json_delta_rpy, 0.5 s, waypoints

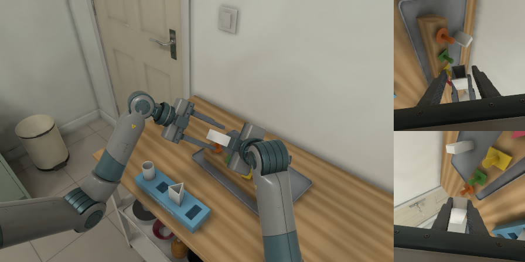R 710 -126 177, 65 50 -57, -70 11 -71, 32. L 716 -81 178, 40 -75 -53, 70 -12 70, 62. Camera 131 -259 719, 70 29 -65, 39 -92 1

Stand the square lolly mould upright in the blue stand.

{"right": {"position": {"x": 0.1, "y": 0.2, "z": 0.3}, "grip": 0.18}, "left": {"position": {"x": 1.0, "y": -0.8, "z": -0.2}, "rotation": {"roll": 0.0, "pitch": 0.1, "yaw": 0.5}, "grip": 0.18}}
